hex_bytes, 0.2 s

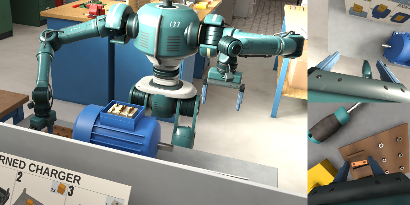R -431 827 1290, -1 100 0, 43 0 90, 57. L 265 525 1101, -1 100 0, -95 -1 31, 110. Base. Camera 850, 2 44 90, 100 -5 0

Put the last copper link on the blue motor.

7FB7FF80F8008008007C4800800800800800800000800800800
